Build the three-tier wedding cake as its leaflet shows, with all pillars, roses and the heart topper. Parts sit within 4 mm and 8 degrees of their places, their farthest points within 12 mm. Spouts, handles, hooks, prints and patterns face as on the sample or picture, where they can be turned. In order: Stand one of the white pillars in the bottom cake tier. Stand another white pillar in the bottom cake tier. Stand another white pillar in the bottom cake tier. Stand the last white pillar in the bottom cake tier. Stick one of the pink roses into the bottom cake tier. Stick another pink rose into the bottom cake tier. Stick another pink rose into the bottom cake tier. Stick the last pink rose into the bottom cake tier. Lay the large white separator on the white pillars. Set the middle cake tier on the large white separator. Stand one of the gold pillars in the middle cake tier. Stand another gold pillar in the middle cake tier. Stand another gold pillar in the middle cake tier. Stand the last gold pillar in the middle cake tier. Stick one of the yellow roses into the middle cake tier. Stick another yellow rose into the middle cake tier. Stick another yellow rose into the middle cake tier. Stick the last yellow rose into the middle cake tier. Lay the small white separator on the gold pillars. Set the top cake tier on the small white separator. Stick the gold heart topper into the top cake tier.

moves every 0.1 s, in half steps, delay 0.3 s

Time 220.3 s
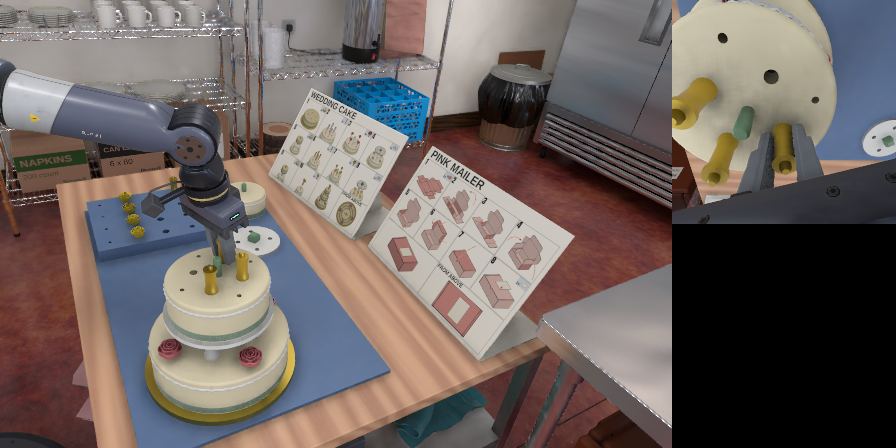C532 R462628425512598513425500566020e373547403

hold
hold
R498490496
R498474496
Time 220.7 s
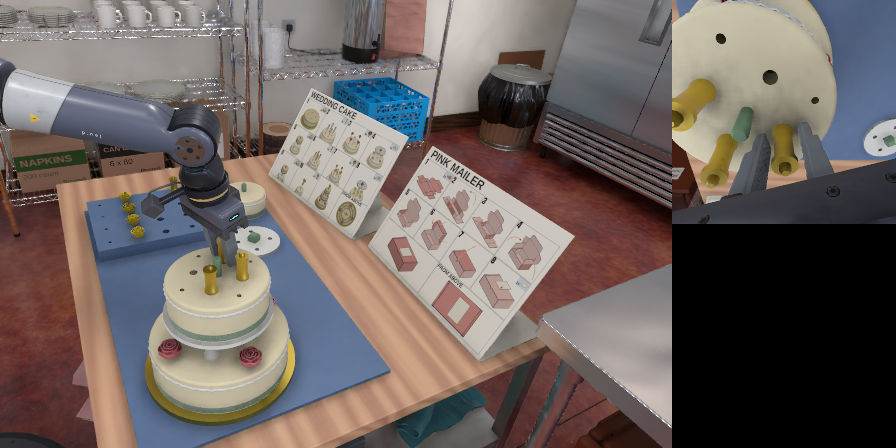C532 R462629426512598513425500566031e373547403

R498450496
R498428496
R492424506
R484432526
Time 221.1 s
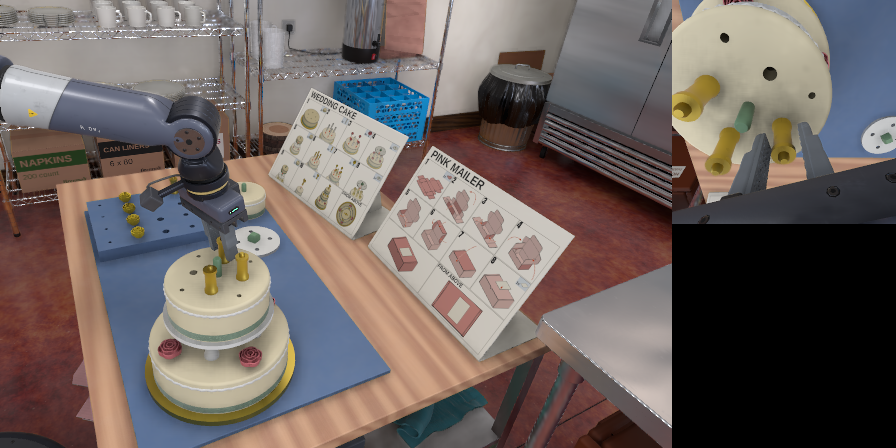C532 R462624426512598513425500566031e372546403

R472452553
R461472576500504500500
R454488589501508502500
R452498594501510502500
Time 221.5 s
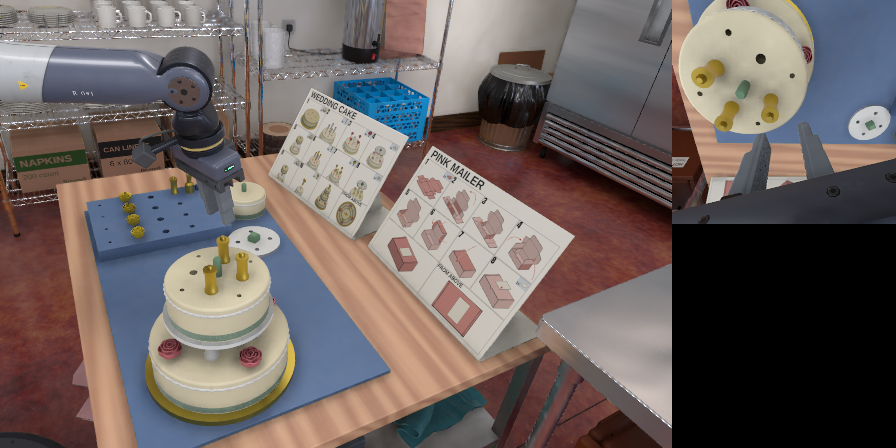C532 R460609430512598513425500566031e369544403

R454508593500512500500
R453514596502512499500
R452516594503512501500
R452516594503512501500
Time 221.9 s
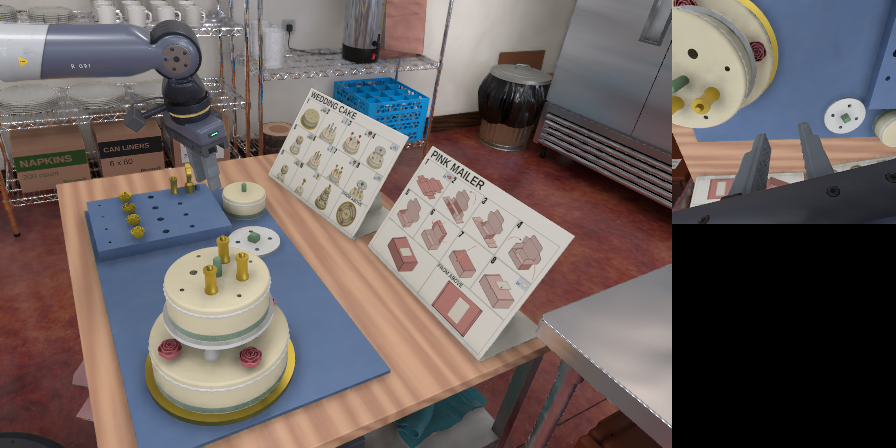C532 R451606450512599511430501571031e363542409

R452516594500512500500
R452516594500512500500
R454516593503512501500
R454516593503512501500
